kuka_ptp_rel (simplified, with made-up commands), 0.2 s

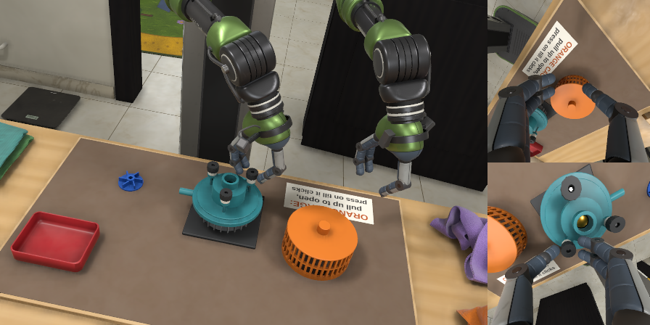R joints -26 9 76 18 -56 148, 481 8 133, -7 -9 -99, -60 -79 11, 27, tips 0 -23 146, 12 22 147, -12 21 147. L joints 0 8 83 -14 -62 -153, 537 234 170, -11 -5 -99, 91 39 -12, 41, tips 0 30 145, 12 -28 147, -12 -29 147. Torso joints 823. Base. Camera 1149 -153 740, -74 16 -65, 10 99 12

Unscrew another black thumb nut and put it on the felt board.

R: PTP_REL {A1 -0.55, A2 0.01, A3 -0.09, A4 -3.13, A5 0.91, A6 5.33}
R: GRIP(26.9)
L: PTP_REL {A1 -0.01, A2 0.03, A3 -0.05, A4 -0.01, A5 0.01, A6 0.01}
L: GRIP(41.3)
